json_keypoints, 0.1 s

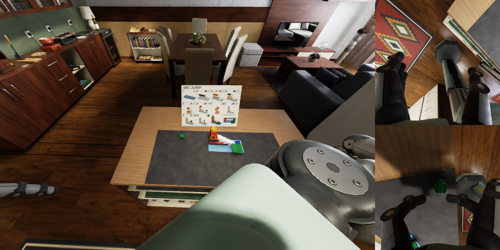R 7 -651 53, 2 1 -100, -75 66 -1, 36, tips 0 -31 130, 23 99 133, 0 23 128, -23 102 130. L 349 249 418, 0 -1 -100, 0 -100 1, 126, tips 0 76 145, 23 -74 147, 0 -74 147, -23 -74 147. Base. Head -33 48. Camera 116 -44 723, 57 -36 -74, -54 -84 0
{"right": {"points": [4.5, -652.3, 172.8, 28.6, -669.7, 53.2, -13.7, -633.0, 52.4], "thumb": [0.0, -30.6, 129.9], "index": [23.0, 98.8, 132.6], "middle": [0.0, 23.1, 128.3], "ring": [-23.0, 101.9, 129.8]}, "left": {"points": [349.6, 250.1, 538.2, 349.5, 176.4, 418.6, 349.5, 322.5, 417.8], "thumb": [0.0, 75.7, 144.9], "index": [23.0, -74.1, 146.5], "middle": [0.0, -74.1, 146.5], "ring": [-23.0, -74.1, 146.5]}, "base": [0.0, 0.0, 0.000], "head": [-0.570, 0.834]}

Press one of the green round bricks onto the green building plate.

{"right": {"points": [2.1, -653.1, 169.8, 28.7, -674.3, 50.4, -18.4, -631.8, 49.2], "thumb": [0.0, -32.4, 129.6], "index": [23.0, 102.6, 128.9], "middle": [0.0, 30.1, 130.3], "ring": [-23.0, 102.9, 129.6]}, "left": {"points": [350.3, 249.8, 538.0, 350.1, 176.1, 418.4, 350.1, 322.2, 417.6]}, "base": [0.1, 0.0, 0.000], "head": [-0.569, 0.834]}
